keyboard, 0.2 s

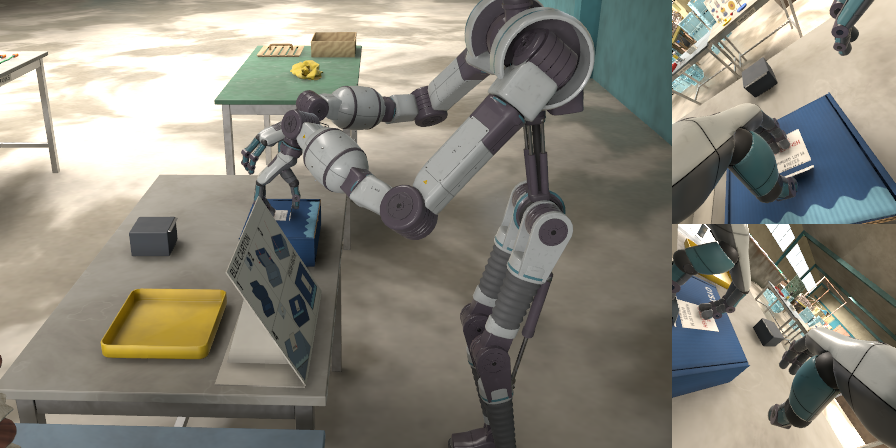R -240 785 2312, -37 93 2, -76 -29 -58, 66, tips 22 15 153, 34 101 155, 9 101 154. L -164 830 2095, 24 97 -1, 97 -24 10, 51, tips 20 -21 153, 33 -91 154, 9 -94 155. Base. Camera 942, 0 39 92, 100 1 0

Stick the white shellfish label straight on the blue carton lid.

R> x1 L> d2 r1 z25 thumb 0 9 0 index 0 -11 -1 middle 0 -8 0
